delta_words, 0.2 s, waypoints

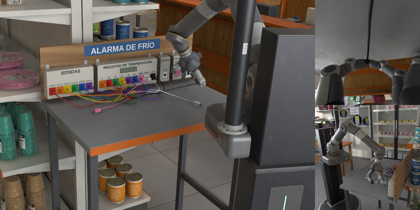R 229 638 1947, 45 86 22, -33 -7 94, 8, tips 0 -17 157, 30 124 157, 0 14 159, -30 127 155. Camera 687, 2 36 93, 100 -4 0

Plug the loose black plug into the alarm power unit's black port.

R right 12 up 2 away 9 ccw 5 close 8t500521486i500500500m500467476r500500500
